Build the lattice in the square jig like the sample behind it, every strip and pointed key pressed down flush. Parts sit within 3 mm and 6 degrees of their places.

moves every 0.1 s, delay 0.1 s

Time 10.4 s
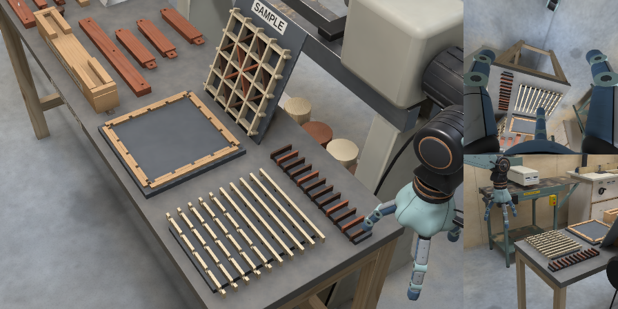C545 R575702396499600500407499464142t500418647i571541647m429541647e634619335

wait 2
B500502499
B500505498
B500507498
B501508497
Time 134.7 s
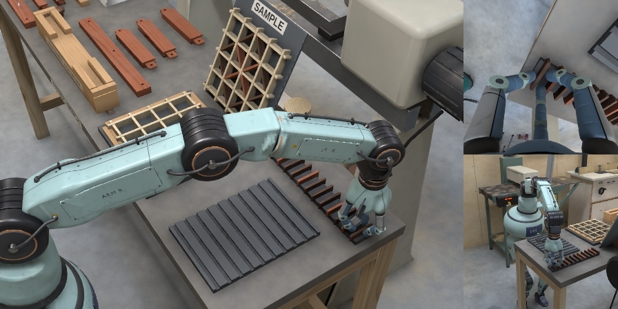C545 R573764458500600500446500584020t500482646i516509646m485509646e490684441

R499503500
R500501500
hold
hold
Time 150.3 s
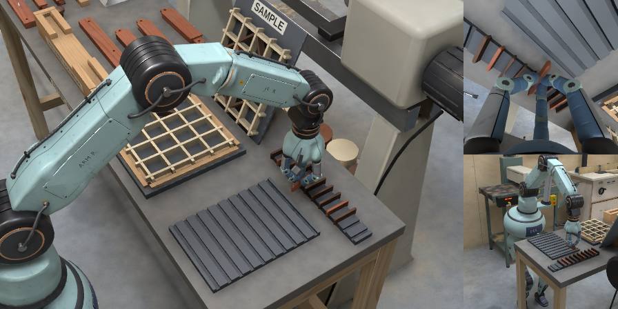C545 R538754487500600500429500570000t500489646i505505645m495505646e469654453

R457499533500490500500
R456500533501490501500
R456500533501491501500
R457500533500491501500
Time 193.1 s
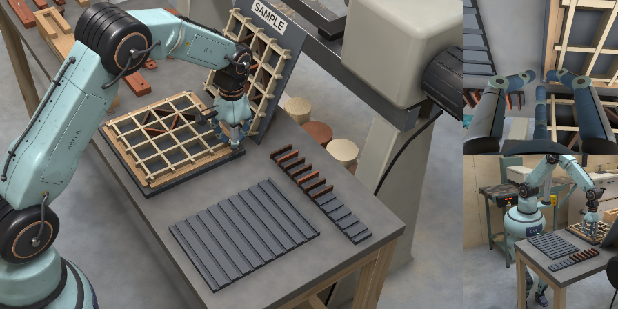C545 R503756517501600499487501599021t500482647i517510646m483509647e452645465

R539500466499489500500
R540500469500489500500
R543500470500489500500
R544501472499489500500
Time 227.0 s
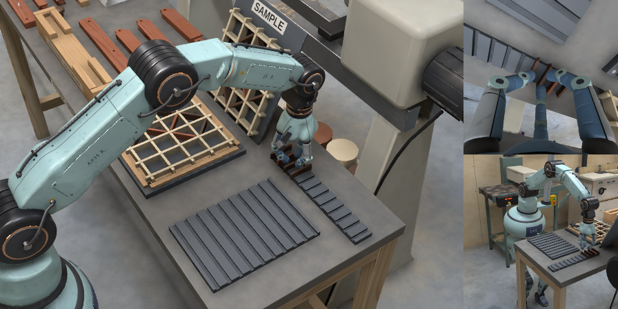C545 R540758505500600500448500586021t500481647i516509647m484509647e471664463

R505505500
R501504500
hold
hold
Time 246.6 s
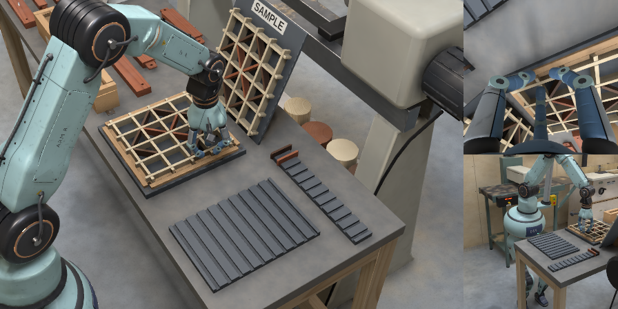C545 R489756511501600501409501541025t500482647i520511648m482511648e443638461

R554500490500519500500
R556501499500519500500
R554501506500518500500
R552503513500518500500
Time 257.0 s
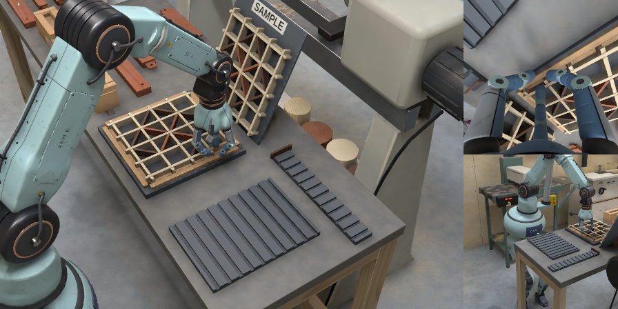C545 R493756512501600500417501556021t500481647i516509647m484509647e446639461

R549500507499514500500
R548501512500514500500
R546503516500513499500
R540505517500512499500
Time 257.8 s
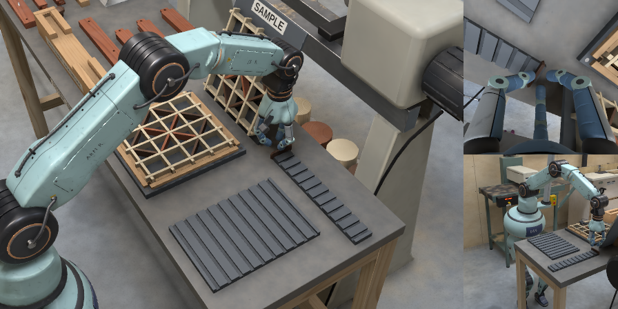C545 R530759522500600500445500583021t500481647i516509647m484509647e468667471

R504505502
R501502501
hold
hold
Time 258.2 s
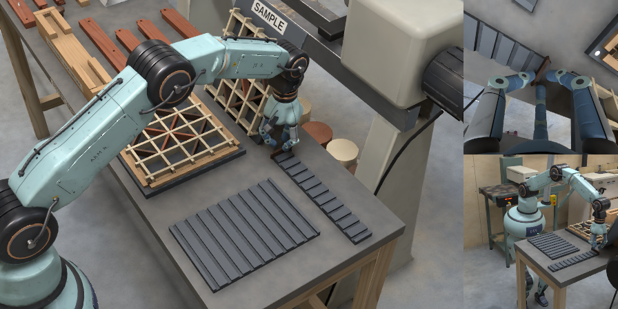C545 R532761523500600500445500584021t500481647i516509647m484509647e469669471

hold
R500504500500501499500
R500507500
R500509500
R500510500
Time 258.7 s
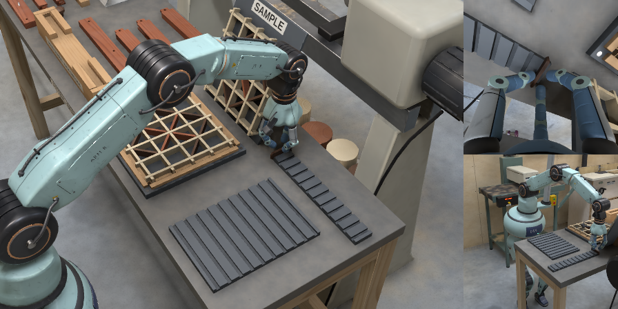C545 R532762523501600500446500584021t500481647i516509647m484509647e469669472

R500509500
R500505500
R500502500
hold
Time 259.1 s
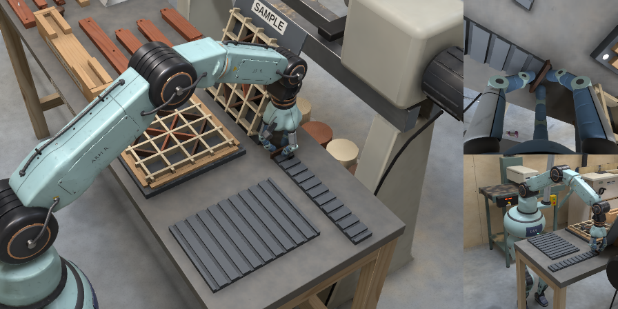C545 R532766523501600500446500584021t500481647i516509647m484509647e469670472

hold
Rt500506500i495497500m505497500
hold
Rt500506500i495497500m505497500
Rt500506500i495497500m505497500
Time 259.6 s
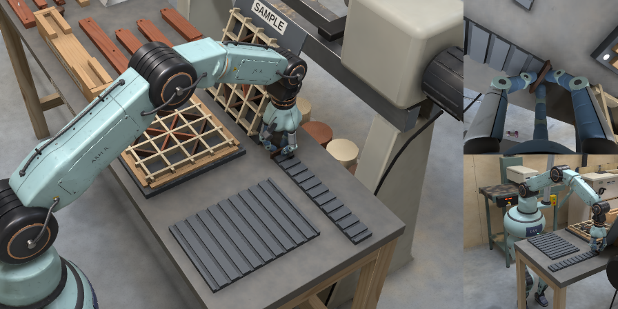C545 R532766523501600500446500584014t500486647i513507647m487507647e469670472

Rt500501500i495497500m503498500
Rt500500499i494496499m500500499
Ri494496499
Rt500510496i493495495m509494495
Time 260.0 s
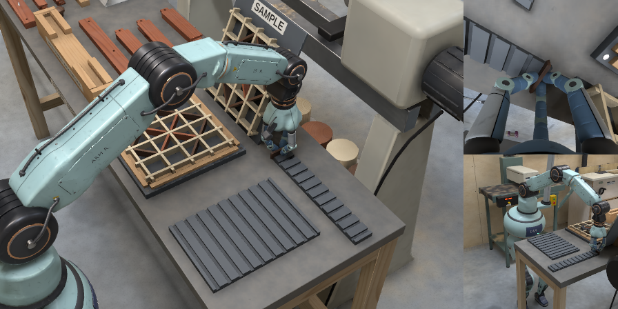C545 R532766523501600500446500584008t500486648i508506648m490506647e469670472

Rt500521489i483488486m521487486
Rt500528483i474482476m530482476
Rt500529481i472481473m530481473
R500496500i471481472m529482474
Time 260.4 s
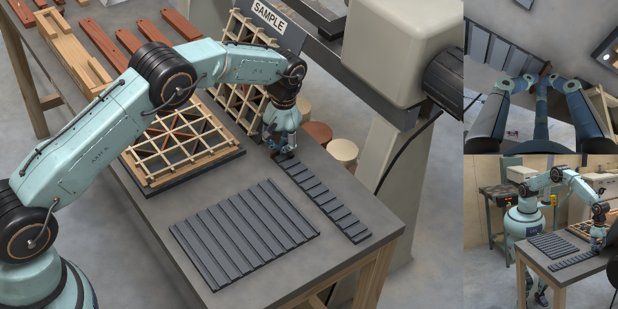C545 R532766523501600500446500584001t500489647i505505646m495505645e469670472

R500490500
R499484500t500527482
R498481500
R493481497500502500500
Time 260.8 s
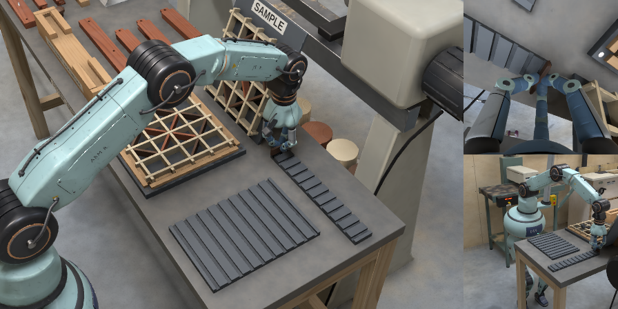C545 R532762523501600500446500584001t500489647i505505646m495505645e468668472

R486482495500505500500
R476488491500509501500
R467494489500512501500
R459498488500514500500
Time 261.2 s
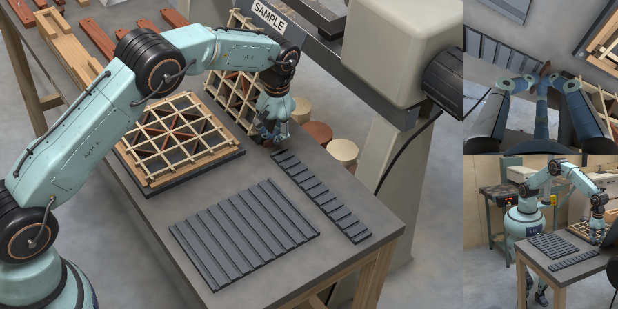C545 R525755521500600500453500588001t500489647i505505646m495505645e464659469

R454499488500516500500
R451499489500517501500
R450500490500516501500
R451500493500516501500
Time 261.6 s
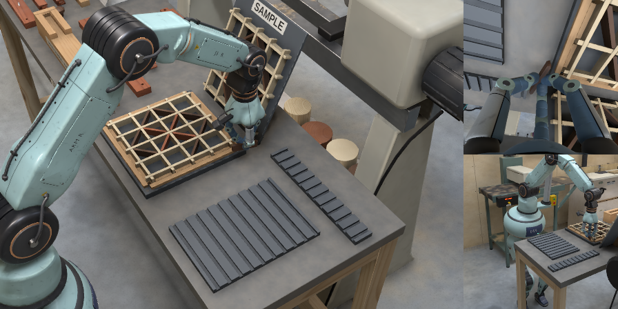C545 R505754515501600500475500597001t500489647i505505646m495505645e453645464

R450500496500517501500
R451500499500517501500
R453500501500516500500
R458501503500514500500
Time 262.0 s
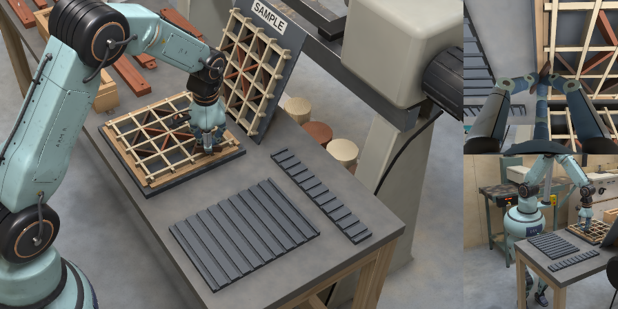C545 R483754513500600501500499600000t500489647i505505646m495505645e442636460

R464502504500512501500
R474504504500509501500
R483506503500506501500
R491506502
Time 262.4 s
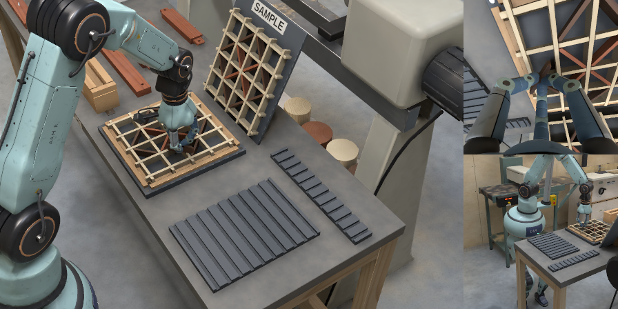C545 R468755514501600501519499598000t500489647i505505646m495505645e435633459

R497505500
R499504500
R500503500
hold
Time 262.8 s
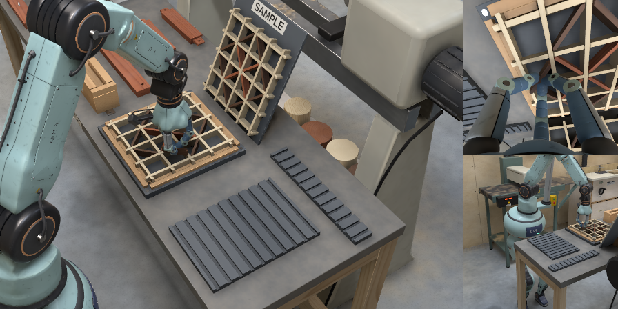C545 R465758515500600501521499598000t500489647i505505646m495505645e435634461

hold
hold
R500501500499501500500
R500502500497502500500
R501503500496502500500
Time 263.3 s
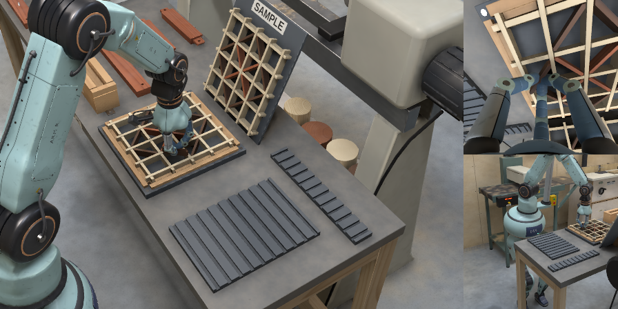C545 R465758515500600500522500598000t500489647i505505646m495505645e436634461

R501503500
R500504500500500500500
R499505500
R500506500
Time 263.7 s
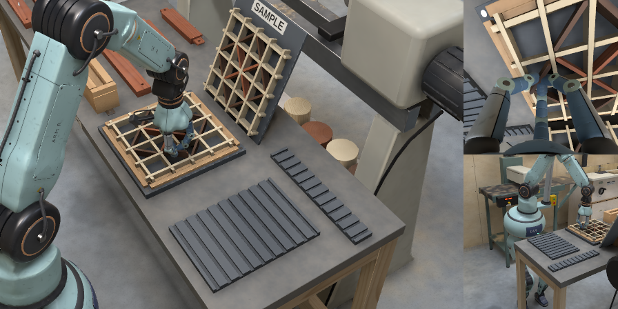C545 R465760515500600497523503597000t500489647i505505646m495505645e436635463

R500506500
R500505500
R500504500
R500504500
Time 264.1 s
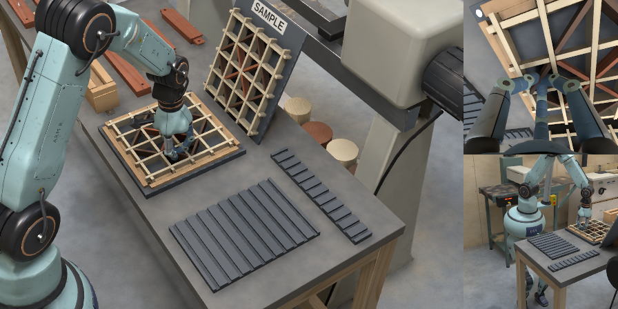C545 R465762515500600497523503597000t500489647i505505646m495505645e437636464

R500504500
R500503500
hold
hold
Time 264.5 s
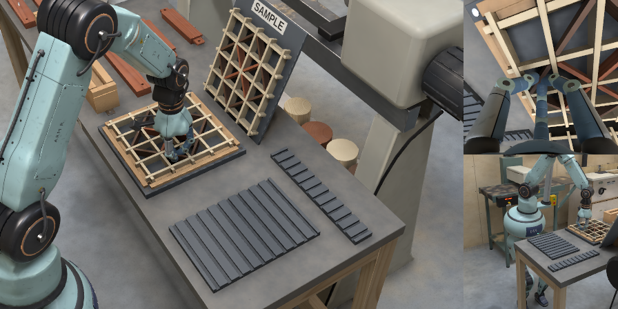C545 R465764515500600497523503597000t500489647i505505646m495505645e438637465

Rt500515492i484489488m515490489
R500500500t500499500i499500500m501500500
Rt500498500i502501500m498501500
R500499500t500496500i503502500m497502500
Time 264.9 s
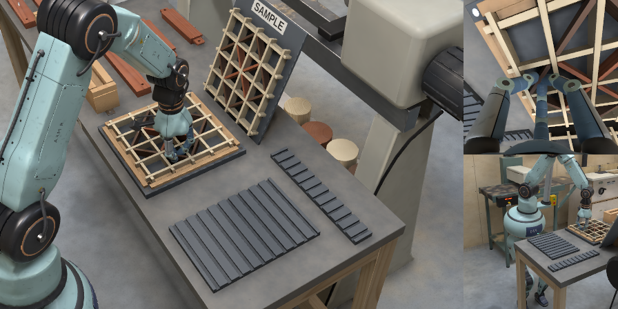C545 R465763514500600497523503597004t500487647i506506646m494506645e438637465

R500496501t500491499i511505500m491505500
R500493501t500478499i524512500m480510501
R500487500t500474500i536518499m471515502
R499481499t500467500i547526496m462520501
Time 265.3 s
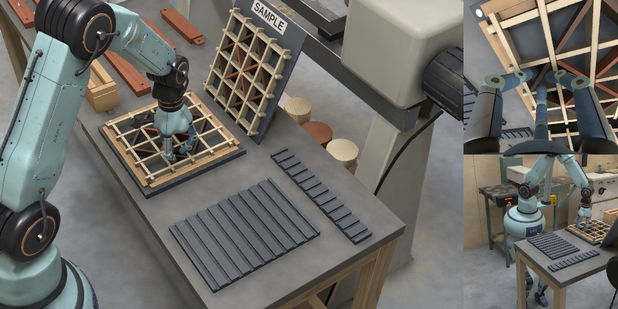C545 R465761514500600497523503597031t500471647i518511645m482512645e437636464

R496476498t500463500i547526494m459522499
R493473496t500462500i533519499m464520499
R489471493t500475500i513508503m478512500
R486470491t500490499i504503503m489506499
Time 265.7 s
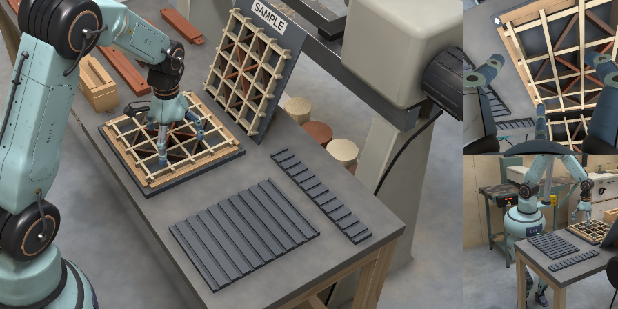C545 R463750513500600497523503597138t500425648i571540644m435537647e433631458

R483471489t500495499m497502500
R482473489i500500501
R481476488t500498500
R481479488
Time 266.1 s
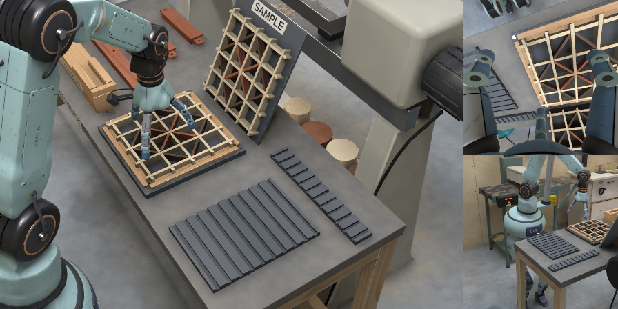C545 R456737508500600497523503597142t500417647i571541646m429541647e426625448

R482485489t500501500
R484491490
R486496491
R490498493
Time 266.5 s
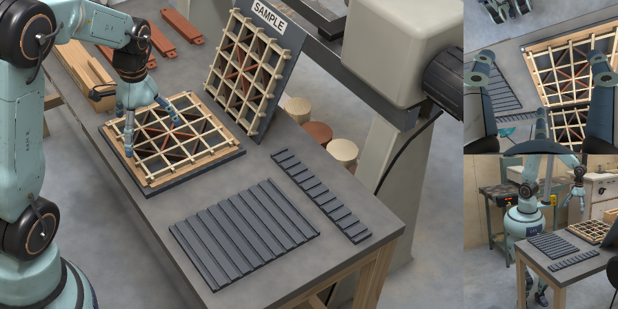C545 R448732503500600497523503597142t500418647i571541647m429541647e420622439

R494500496
R496500499
hold
hold
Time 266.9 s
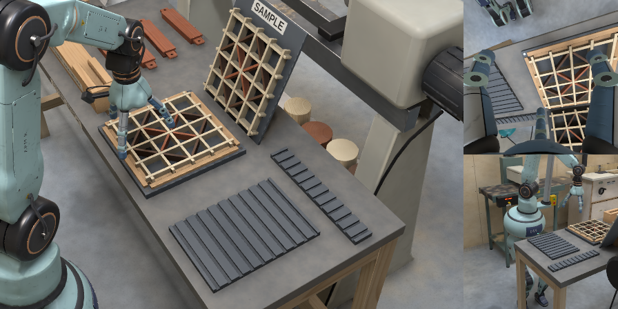C545 R445731502500600497523503597142t500418647i571541647m429541647e419621436

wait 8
R500500499
hold
R500500500
hold
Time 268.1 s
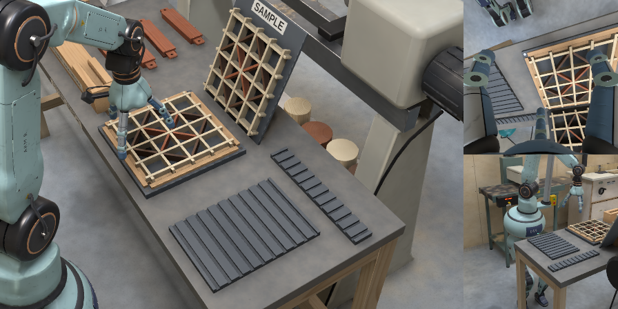C545 R445731502500600497523503597142t500418647i571541647m429541647e419621436

hold
hold
hold
hold
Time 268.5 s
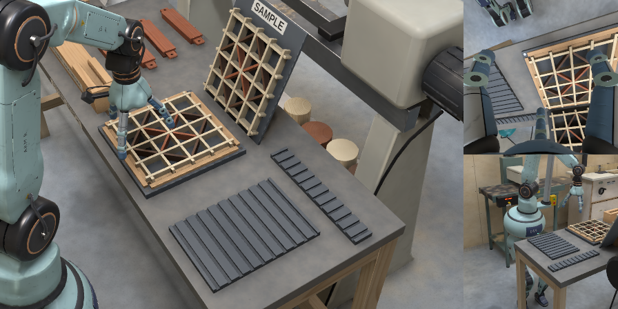C545 R445731502500600497523503597142t500418647i571541647m429541647e419621436

done
